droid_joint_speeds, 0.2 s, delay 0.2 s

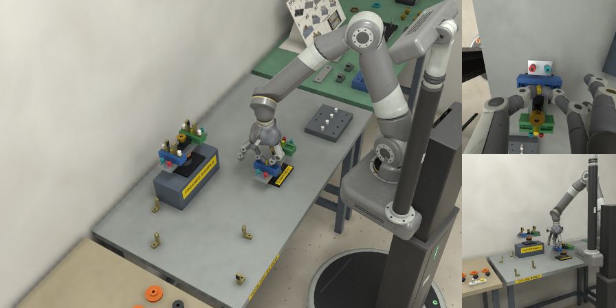R joints 7 21 35 121 -30 52 14, 461 180 134, -2 0 -100, 98 20 -2, 6, tips 0 -16 175, 30 94 176, 0 13 177, -30 103 174. Torso joints 784. Base. Camera -455 1213 1494, 53 -49 -69, -72 -69 -6

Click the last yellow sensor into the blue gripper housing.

[0.02, -0.05, 0.02, 0.00, 0.03, 0.04, -0.05, 0.96, 0.000, -0.066, 0.020, 0.000, 0.000, 0.000, 0.000, 0.091, 0.036, 0.000, -0.010, 0.010, 0.001, 0.000, 0.000, 0.00]
